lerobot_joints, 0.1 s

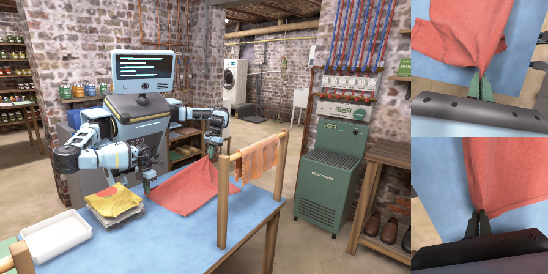R joints 112 48 -95 128 81 -85 -12, 392 -183 848, 0 0 -100, 100 4 0, 5. L joints 114 57 -81 117 97 -83 -30, 455 211 934, 0 -26 -97, -100 -1 0, 4. Torso joints 386. Base. Camera 1307 -733 1478, -65 69 -32, 73 69 1
{"right_j1.pos": 112.5, "right_j2.pos": 47.9, "right_j3.pos": -95.4, "right_j4.pos": 127.7, "right_j5.pos": 80.6, "right_j6.pos": -84.6, "right_j7.pos": -11.7, "right_grip.pos": 4, "left_j1.pos": 113.7, "left_j2.pos": 56.8, "left_j3.pos": -81.1, "left_j4.pos": 116.8, "left_j5.pos": 97.4, "left_j6.pos": -82.5, "left_j7.pos": -29.6, "left_grip.pos": 3, "t1.pos": 386.5, "forward.pos": 0.0, "left.pos": 0.0, "turn_left.pos": 0.0}

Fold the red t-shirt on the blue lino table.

{"right_j1.pos": 112.4, "right_j2.pos": 47.6, "right_j3.pos": -95.5, "right_j4.pos": 128.3, "right_j5.pos": 80.5, "right_j6.pos": -84.6, "right_j7.pos": -12.3, "right_grip.pos": 6, "left_j1.pos": 112.7, "left_j2.pos": 59.5, "left_j3.pos": -82.2, "left_j4.pos": 119.4, "left_j5.pos": 96.7, "left_j6.pos": -80.8, "left_j7.pos": -28.4, "left_grip.pos": 1, "t1.pos": 386.6, "forward.pos": 0.0, "left.pos": -0.3, "turn_left.pos": 0.0}
